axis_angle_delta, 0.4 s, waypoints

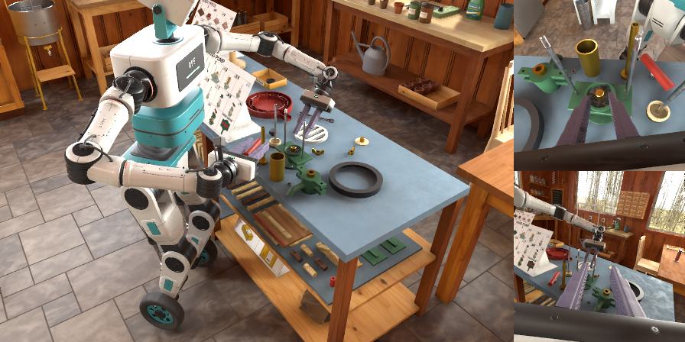R 444 -219 337, 16 98 -14, 99 -16 0, 40. L 472 239 117, -28 -65 -70, -92 40 0, 34. Base. Camera 785 -1251 1037, -26 77 -59, 95 31 -1

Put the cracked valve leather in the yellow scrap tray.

right position: 0.0 0.0 0.0; rotation: 0.19 -0.26 -0.95 0.1
left position: -1.8 -3.9 -4.1; rotation: 0.91 -0.34 0.24 0.3
